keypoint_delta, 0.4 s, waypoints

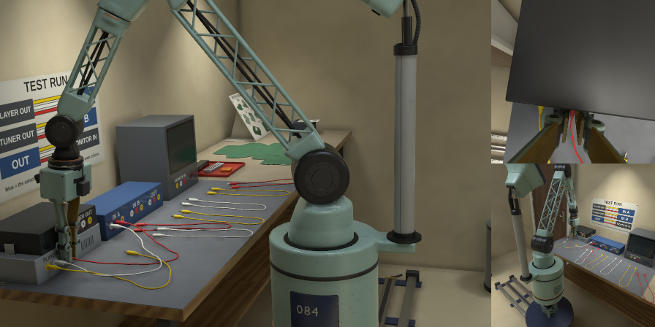R -507 581 1557, -10 99 4, 33 0 94, 11. Base. Camera 1434, -1 23 97, 100 5 0

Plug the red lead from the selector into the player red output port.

R503497501496500488504500511 B500500500
